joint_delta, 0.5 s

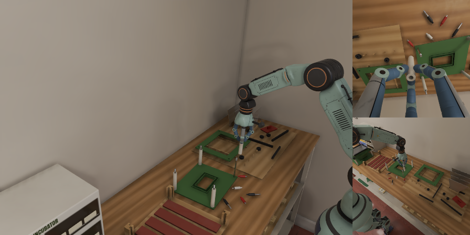R joints 15 29 90 1 56 -68, 518 -140 1038, 0 0 -100, 61 79 0, 12, tips 0 -15 146, 12 7 146, -12 7 146. Torso joints 311. Base. Camera 68 1031 1739, 53 -73 -44, -80 -60 2

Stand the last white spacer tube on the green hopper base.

R467483508501511365488t500508496i490494494m509495495 B500500500
